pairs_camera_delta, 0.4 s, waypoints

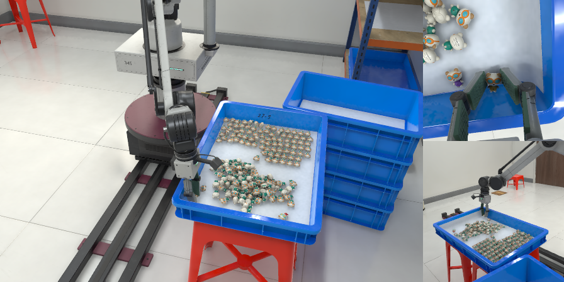R -52 167 1178, 11 82 55, -28 56 -78, 22. Base. Camera 1324, 1 -81 -59

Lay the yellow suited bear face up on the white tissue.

position x=+0 y=-18 z=-13 grip=-5 | base forward=+0 left=+0 turn_left=+0.0
